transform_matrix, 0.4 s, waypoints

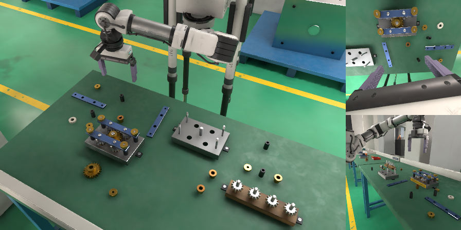R 607 -197 260, 0 0 -100, 0 -100 0, 110. Base. Camera 1297 242 887, -65 -22 -73, -31 95 -1
matrix: 1.000 0.004 0.000 0.607 0.004 -1.000 -0.001 -0.197 0.000 0.001 -1.000 0.260; gripper: 0.110
base: 0.000 0.000 0.000

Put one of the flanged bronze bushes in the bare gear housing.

matrix: 0.934 0.356 -0.001 0.608 0.356 -0.934 0.000 -0.205 -0.001 -0.001 -1.000 0.219
